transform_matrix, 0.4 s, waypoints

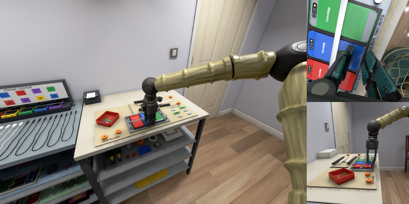R 672 -10 42, 9 3 -100, -93 -36 -10, 30. Camera 140 -5 475, 87 -4 -50, -5 -100 0
matrix: 0.359 -0.929 0.093 0.672 -0.933 -0.357 0.034 -0.010 0.001 -0.099 -0.995 0.042; gripper: 0.030

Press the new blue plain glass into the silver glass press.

matrix: 0.359 -0.918 0.167 0.663 -0.933 -0.353 0.064 -0.014 0.001 -0.179 -0.984 0.038; gripper: 0.029
